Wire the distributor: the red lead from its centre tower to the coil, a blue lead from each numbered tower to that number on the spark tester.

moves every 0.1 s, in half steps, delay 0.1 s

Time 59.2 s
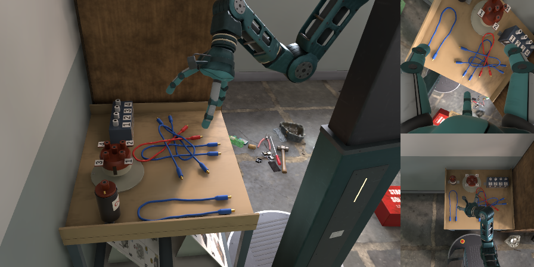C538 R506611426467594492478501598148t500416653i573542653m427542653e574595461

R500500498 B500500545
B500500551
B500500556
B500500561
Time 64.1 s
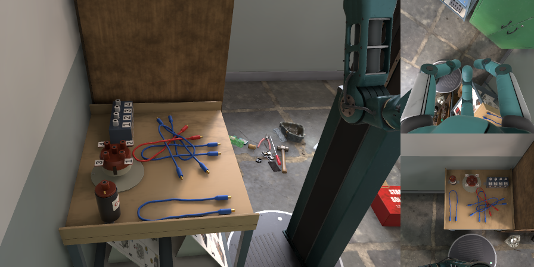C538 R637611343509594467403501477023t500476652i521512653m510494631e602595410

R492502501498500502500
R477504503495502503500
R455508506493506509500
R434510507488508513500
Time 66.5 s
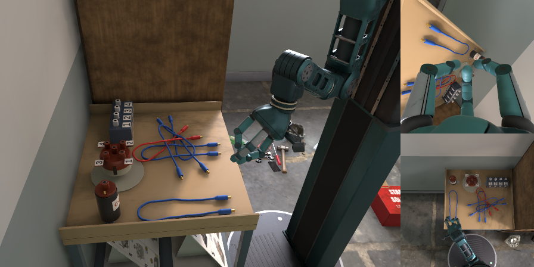C538 R527627400432567471434427486024t500476652i521512653m511494630e603601452

R464508545513502506500
R478504529510502503500
R490502513
hold
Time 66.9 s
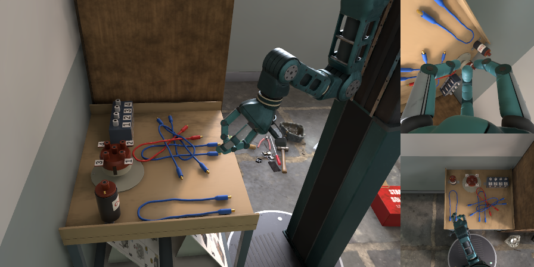C538 R521629409429567477436426480024t500476652i521512653m511494630e603601450

hold
R495506495502498498500
R487512490505492497500
R476524485511484495500
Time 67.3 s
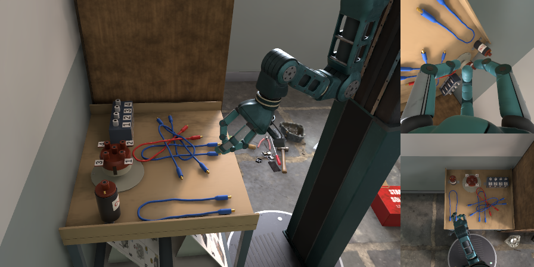C538 R520630408430568478436426478024t500476652i521512653m511494630e602601449

R465536477517478492500
R456548470522470489500
R452556465524464485500
R452558465526460483500
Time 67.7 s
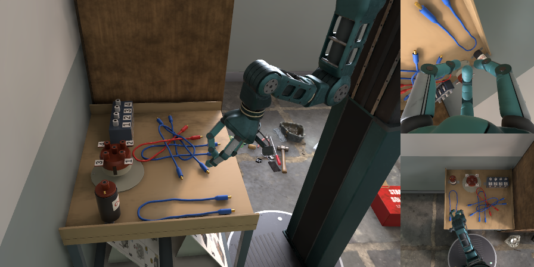C538 R513638403439575474437434459024t500476652i521512653m511494630e593602444

R458556468527458481500
R467552473527456479500
R477546479527458477500
R486542484526458475500
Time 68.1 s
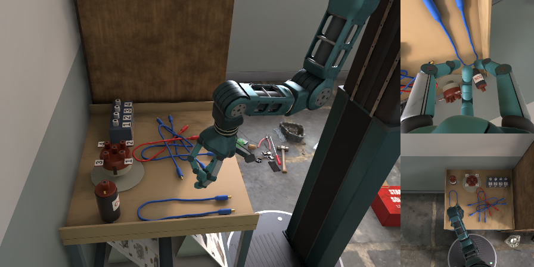C538 R505650397458587474446453430024t500476652i521512653m511494630e578600435

R494538487524458473500
R503534494522460471500
R508528497522460471500
R514524502522462469500
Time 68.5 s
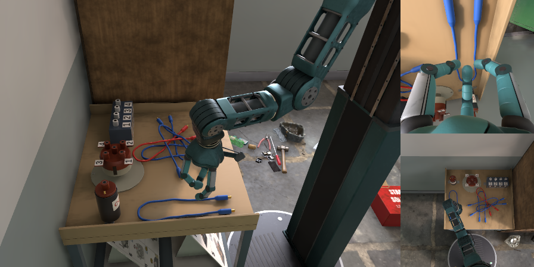C538 R505658395483596480463475411024t500476652i521512653m511494630e566595427

R518520502521464466500
R523514507521470465500
R525510509521474465500
R523508509519478466500
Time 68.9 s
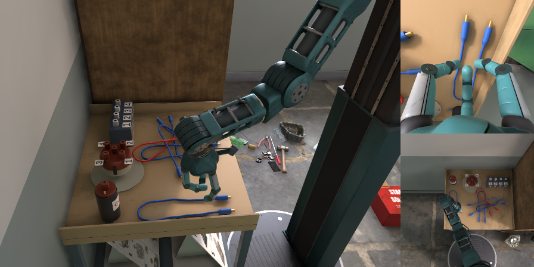C538 R510661396510599494482496402024t500476652i521512653m511494630e556589419

R519504507514484472500
R515502506511490481500
R511500506506494489500
R507500505503496494500
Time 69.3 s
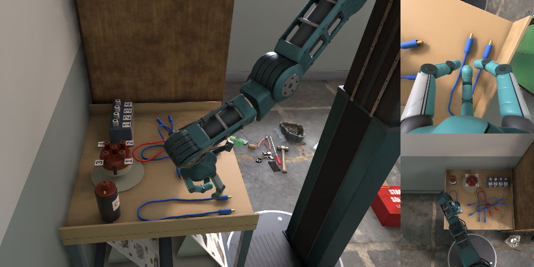C538 R514662398527596505493507401024t500476652i521512653m511494630e547581412

hold
hold
hold
R508506501502506500500
R518512502504510501500
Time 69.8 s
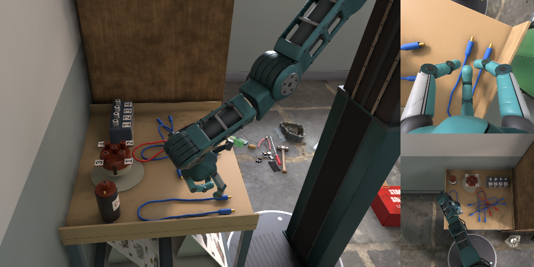C538 R515662399528596506494508400024t500476652i521512653m511494630e546580411

R527520506508516503500
R533526507508518503500
R527526508506514503500
R517524506
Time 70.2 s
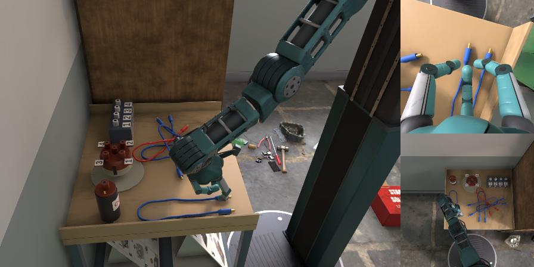C538 R520666400528596507484512402024t500476652i521512653m511494630e548581412

R510518503500502502500
R506514501
hold
hold
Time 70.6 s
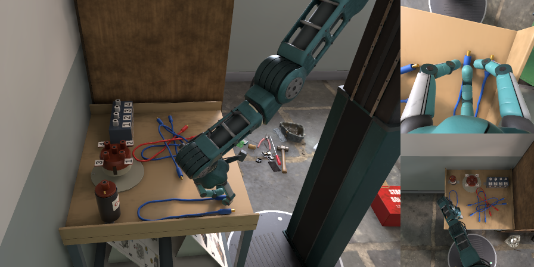C538 R522670400527596508481513403024t500476652i521512653m511494630e549582412

hold
R498500502
R498502502
R496502501
hold
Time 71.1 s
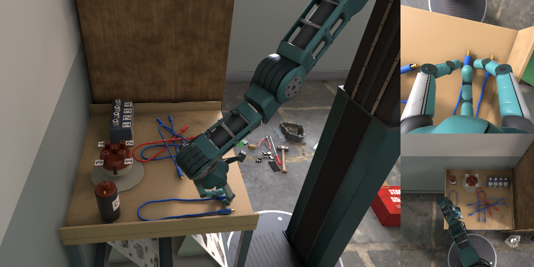C538 R522670401527596507481513403024t500476652i521512653m511494630e549582412

R498500502
hold
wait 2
Rt500512500i482489496
Ri475486487
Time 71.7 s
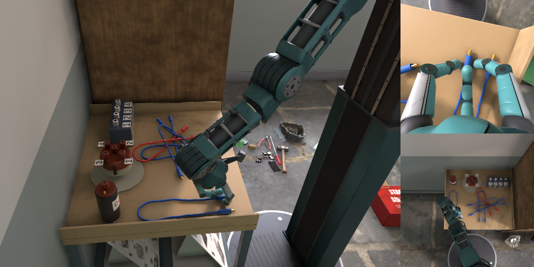C538 R522670401527596507481513403024t500476652i521512653m511494630e548581411

Rt500510500i475486485
Rt500512498i477487481
Rt500518495i476486479
Rt500523492
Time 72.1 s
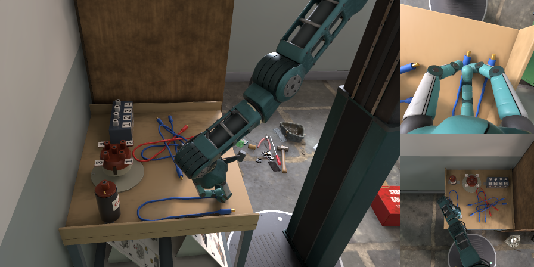C538 R522670401527596508481513403010t500482655i508504649m511494630e548581411

Rt500528487
R502508500498500500500t500531481
Rt500531479
R500506498t500529479
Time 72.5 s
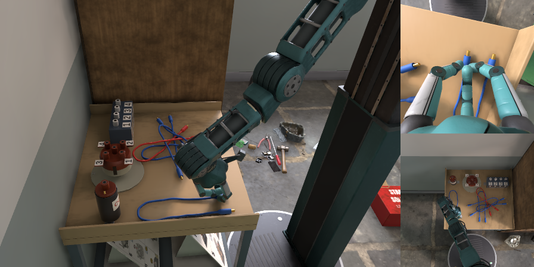C538 R522670401527596508481513403009t500484656i509505650m511494630e548581411

hold
hold
R500502498498498502500
R498500498495498503500
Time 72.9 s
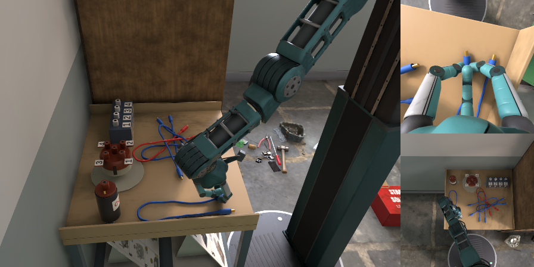C538 R522670401527596507481513403008t500488652i510506650m511494630e548581412

R498496498493496509500
R498490498488492515500
R500484500485488518500
R498480500481486522500
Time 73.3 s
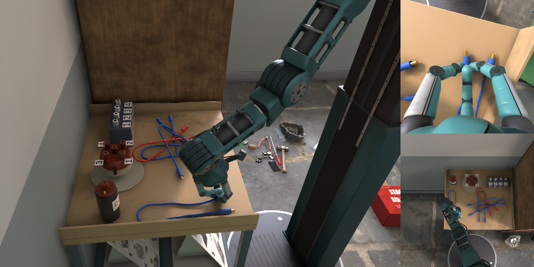C538 R521669400521598503484507402008t500488652i511506650m511494630e555588417

R498476500478484525500
R498470502478484529500
R493456505479490534500
R491440509481498536500
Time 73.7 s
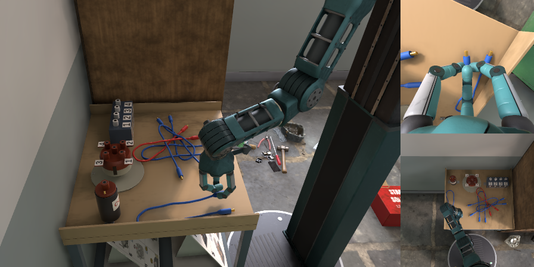C538 R520664400504599491495491401008t500488652i511506650m511494630e570597426

R488420515484506540500
R485406520484510544500
R480398528486514546500
R475398533486518546500
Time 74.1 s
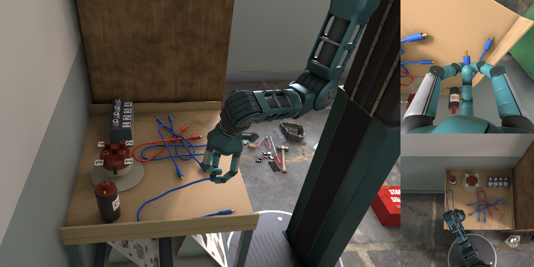C538 R517649403476595479497478402008t500488652i511506650m511494630e583601436

R471400538488520545500
R466404544490522541500
R458410553493526535500
R454416558494528531500
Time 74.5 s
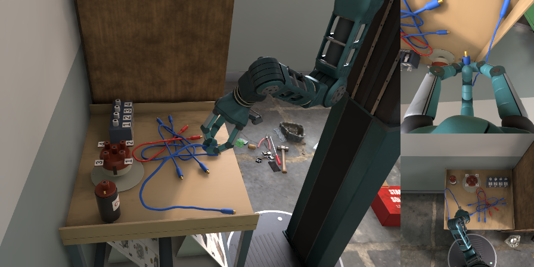C538 R511628410446581477493469405008t500488652i511506650m511494630e590602442

R451424564496528530500
R448430570496526530500
R446438573496524530500
R445442577498522532500
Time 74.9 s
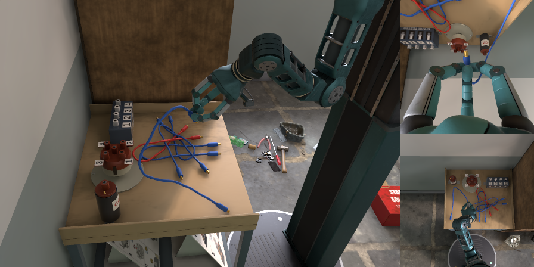C538 R500612424427567486483462409008t500488652i511506650m511494630e589602442

R443448579497522534500
R443450579497520534500
R448458574500518530500
R453464564500514526500
